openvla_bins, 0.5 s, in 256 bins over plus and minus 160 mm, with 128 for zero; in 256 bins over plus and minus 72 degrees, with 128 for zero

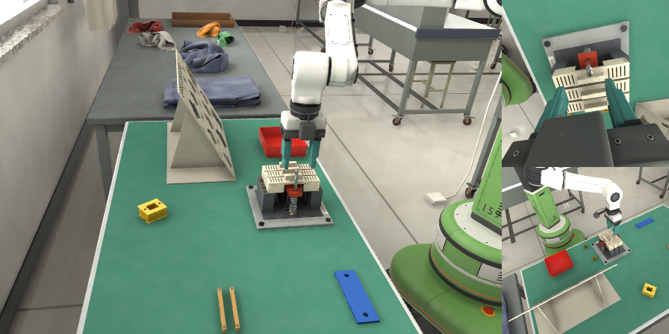R 114 -13 1039, -5 87 49, -99 4 -16, 55. Base. Camera 639, 4 -87 -49

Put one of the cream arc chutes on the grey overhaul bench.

115 126 168 128 128 128 149 128 128 128
